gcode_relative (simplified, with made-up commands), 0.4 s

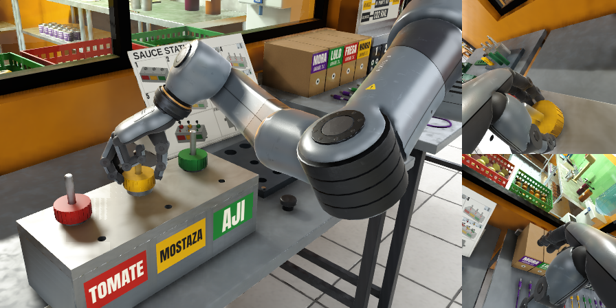R 432 -396 466, -1 0 -100, 90 -43 -1, 96, tips 17 -13 122, 29 106 123, 6 107 125, -18 107 121. L 479 402 157, 2 0 -100, -74 -68 -1, 49, tips 17 -14 123, 27 -80 124, 6 -79 124, -13 -41 57. Base. Camera -67 907 543, 51 -74 -43, -82 -58 3

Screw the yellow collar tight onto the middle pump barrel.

T2 G91 G1 X-0.2 Y0.5 Z-0.5 A-0.2 B0.4 C-16.3 S33.6
T2 M100 (ring) -0.1 -0.9 -0.8
